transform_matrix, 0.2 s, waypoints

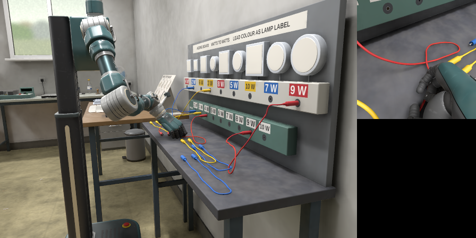R 399 -73 780, 30 41 -86, 62 -77 -15, 10, tips 17 29 106, 18 64 108, 7 44 74, -10 40 66, -21 39 60. Base. Camera 124 -1269 1085, 22 96 -18, 97 -23 -3
matrix: 0.728 0.617 0.298 0.399 0.486 -0.771 0.411 -0.073 0.483 -0.154 -0.862 0.780; gripper: 0.010; thumb: 0.017 0.029 0.106; index: 0.018 0.064 0.108; middle: 0.007 0.044 0.074; ring: -0.010 0.040 0.066; little: -0.021 0.039 0.060
base: 0.000 0.000 0.000

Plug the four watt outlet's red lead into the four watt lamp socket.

matrix: 0.728 0.617 0.297 0.386 0.486 -0.771 0.411 -0.101 0.483 -0.155 -0.862 0.779; index: 0.017 0.065 0.108; little: -0.021 0.039 0.059
